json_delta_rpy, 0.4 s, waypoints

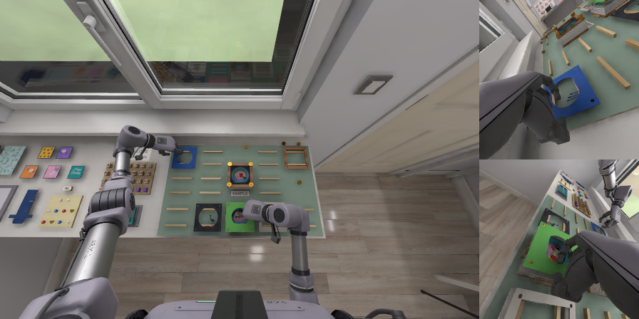R 241 -49 58, -4 -1 -100, 26 97 -2, 8, tips 15 29 108, 22 60 109, 5 45 65, -12 43 58, -28 40 52. L 548 346 38, 0 0 -100, -17 99 0, 21, tips 15 -22 108, 23 -71 110, 5 -44 74, -11 -40 66, -27 -38 59. Base. Head 0 69. Camera 216 0 814, 36 0 -93, 0 -100 0

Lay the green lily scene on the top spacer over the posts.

{"right": {"position": {"x": 0.0, "y": 0.0, "z": -7.0}, "grip": 0.00, "thumb": {"thumb_x": 1.5, "thumb_y": 4.4, "thumb_z": -2.0}, "index": {"index_x": -0.5, "index_y": -4.0, "index_z": -2.1}, "middle": {"middle_x": 0.0, "middle_y": 0.0, "middle_z": -0.4}, "ring": {"ring_x": 0.0, "ring_y": -0.1, "ring_z": -0.4}, "little": {"little_x": 0.0, "little_y": 0.0, "little_z": 0.1}}, "left": {"position": {"x": 0.0, "y": 0.1, "z": 0.0}, "rotation": {"roll": 0.0, "pitch": 0.1, "yaw": 0.0}, "grip": 0.22, "thumb": {"thumb_x": 0.0, "thumb_y": 0.2, "thumb_z": 0.0}, "index": {"index_x": 0.3, "index_y": 0.0, "index_z": 0.0}, "middle": {"middle_x": 0.0, "middle_y": 0.1, "middle_z": -0.2}, "ring": {"ring_x": -0.2, "ring_y": 0.1, "ring_z": -0.4}, "little": {"little_x": -0.1, "little_y": 0.1, "little_z": -0.2}}, "base": {"forward": 0.0, "left": -0.1, "turn_left": 0.0}, "head": {"pan": -0.1, "tilt": 0.0}}
